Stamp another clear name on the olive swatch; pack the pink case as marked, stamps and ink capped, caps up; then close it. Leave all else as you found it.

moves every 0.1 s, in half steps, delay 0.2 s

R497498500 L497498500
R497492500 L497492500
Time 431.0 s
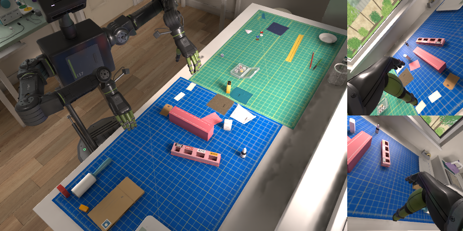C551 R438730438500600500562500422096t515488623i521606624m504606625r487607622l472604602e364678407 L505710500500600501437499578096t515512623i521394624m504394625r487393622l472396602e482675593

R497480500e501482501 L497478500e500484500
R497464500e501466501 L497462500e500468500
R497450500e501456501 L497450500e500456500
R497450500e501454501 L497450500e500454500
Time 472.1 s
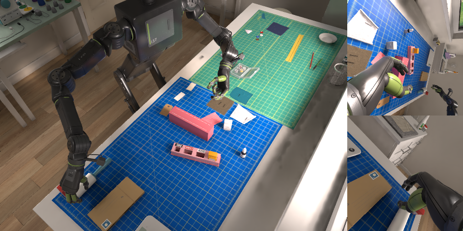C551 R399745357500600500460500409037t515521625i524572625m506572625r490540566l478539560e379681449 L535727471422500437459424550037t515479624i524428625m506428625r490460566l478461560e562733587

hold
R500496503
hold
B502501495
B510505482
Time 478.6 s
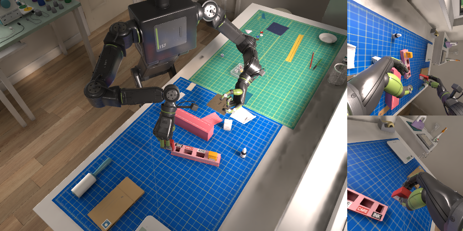C551 R490737409501600500466501406016t515531624i524562625m506562625r490543556l478542551e421686435 L547726451410500457472424558037t515479624i524428625m506428625r490460566l478461560e590727560

R563544523500494500500
R531550515
R509538505
R497520501
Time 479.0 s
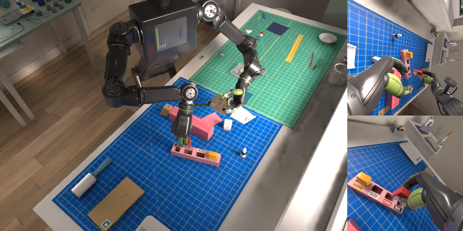C551 R504745414500600501470501405016t515531624i524562625m506562625r490543556l478542551e435687434 L547726451410500457472424558037t515479624i524428625m506428625r490460566l478461560e590727560

hold
hold
hold
hold
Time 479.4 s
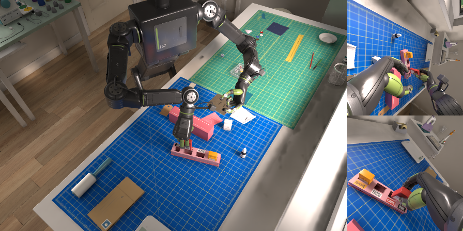C551 R504748414501600501470501405016t515531624i524562625m506562625r490543556l478542551e435689435 L547726451410500457472424558037t515479624i524428625m506428625r490460566l478461560e590727560

hold
R496498500
hold
R496498500
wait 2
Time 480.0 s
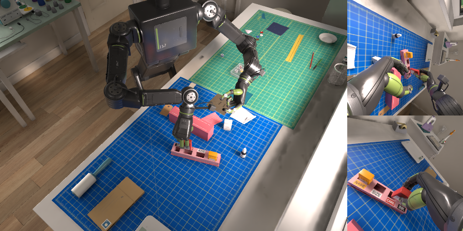C551 R504748414501600501470501405016t515531624i524562625m506562625r490543556l478542551e435689435 L547726451410500457472424558037t515479624i524428625m506428625r490460566l478461560e590727560

hold
R500508500497500501500
R503518499495502502500
R504522497496502503500
R504520497
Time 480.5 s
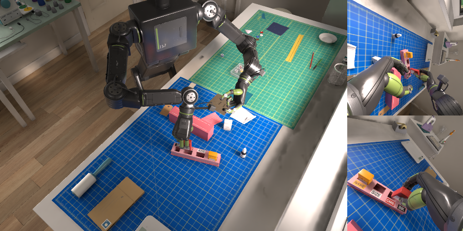C551 R504748414500600500470500405016t515531624i524562625m506562625r490543556l478542551e435689435 L547726451410500457472424558037t515479624i524428625m506428625r490460566l478461560e590727560

R500516500497500501500
R497514501
R497518501
R499524502
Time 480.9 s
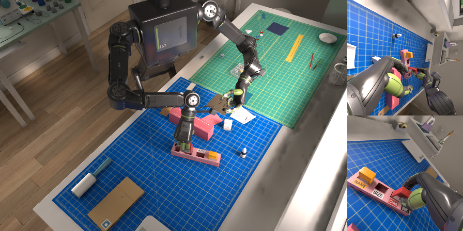C551 R504753413499600498469498405016t515531624i524562625m506562625r490543556l478542551e437691435 L547726451410500457472424558037t515479624i524428625m506428625r490460566l478461560e590727560

R499524502
R499518502
R499510502
hold
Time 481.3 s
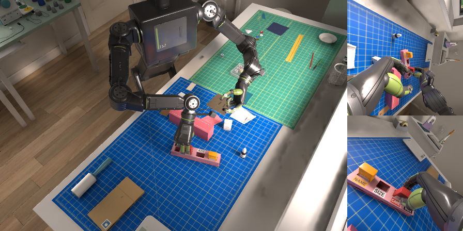C551 R504758413499600498469497405016t515531624i524562625m506562625r490543556l478542551e438694436 L547726451410500457472424558037t515479624i524428625m506428625r490460566l478461560e590727560

hold
Rt501512497i498493498m500493497 L500500500498504495500
R497498501t500504499i499498499m500498499 L503500499495508488500
R497496501t500499500i500501500m500501500 L504502500492516477500
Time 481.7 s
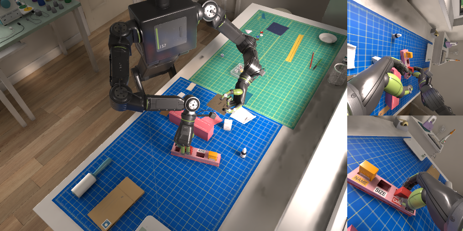C551 R504760413499600497469497405016t515531624i524562625m506562625r490543556l478542551e438694436 L547726451410500457472424558037t515479624i524428625m506428625r490460566l478461560e590727560

R497494501t500497500i501503500m500503500 L504506500489524466500
R497482501t500495500i501505500m500505500 L506508497485532457500
R497468501t500491500i500509500m500510500r500498504l500499504 L506508497482536454500
R492444498500494500500t500494500m500507500r500499504l500499503 L505508498483536452500
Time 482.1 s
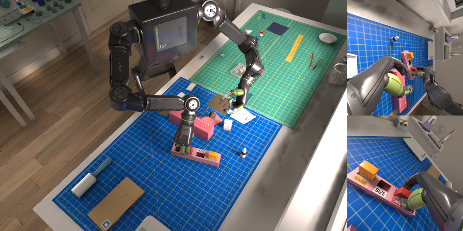C551 R504759413499600498469497405020t515529624i524564625m506564625r490543556l478542551e438694436 L548728451406513467468432566037t515479624i524428625m506428625r490460566l478461560e592725557

R482426492500484500500r500498507l501498506 L505510498483536449500
R461438483503466499500i500501500l500499503 L505508498482536451500
R443462475503450499500r500500503l500500503 L503508499482536451500
R433476472503442499500r500500502l500500502 L501508498483536449500
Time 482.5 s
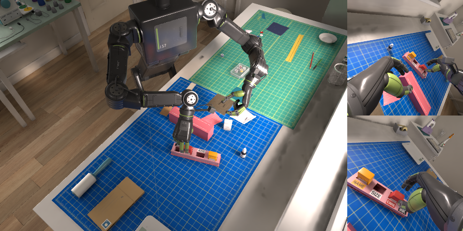C551 R503749412499600497474497403035t515522624i524572625m506572625r490541560l478540555e434688434 L550732451410543489468453582037t515479624i524428625m506428625r490460566l478461560e595721550

R433480472503438499500r500500502 L500510500483536449500
R435484473501438498500 L502510501483536452500
R435484473501440498500r500500502l501500501 L503512502483536452500
R441484474500446500500 L503512502482536451500
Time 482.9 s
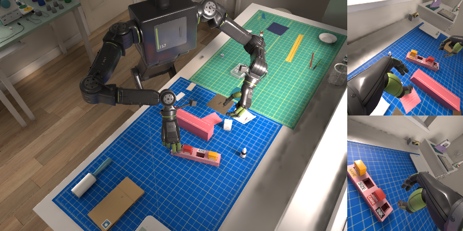C551 R490742406500600499515499401036t515521624i524572625m506572625r490541564l478540558e410681437 L552735451431573504479475595037t515479624i524428625m506428625r490460566l478461560e597717544

R451486477500454500500 L503512504482536451500
R467490486502466501500 L503514504482538451500
R480492491500480500500 L503516504483536452500
R492496498500490500500 L502522505485532457500
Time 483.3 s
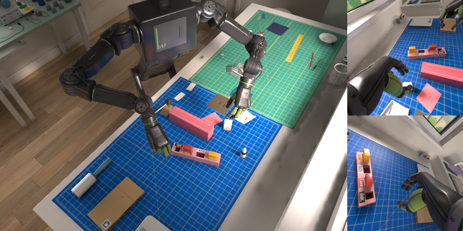C551 R477740401500600499552499415036t515521624i524572625m506572625r490541566l479539559e392677445 L554739451463593508500492600037t515479624i524428625m506428625r490460566l478461560e598714541

R497498501 L502530505486526463500
R501498503500500500500 L502534505491516479500
L500532504497506494500
L501518503
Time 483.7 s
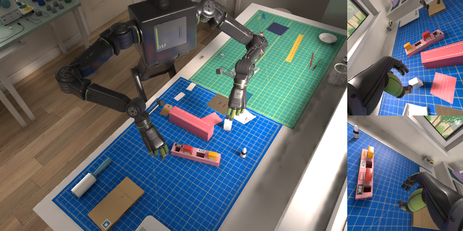C551 R474739399500600500561500421036t515521624i524572625m506572625r490541566l479539559e389676446 L556744452497600502523499597037t515479624i524428625m506428625r490460566l478461560e598713540

L499506502500500500500
hold
hold
hold
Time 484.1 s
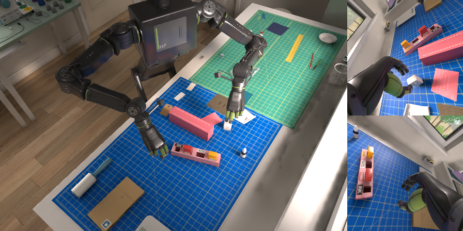C551 R475739399500600500560500420036t515521624i524572625m506572625r490541566l479539559e389677446 L556749452500600500526500597037t515479624i524428625m506428625r490460566l478461560e597715541

hold
R501496503 L501496503
R503496504 L503496504
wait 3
L499514497
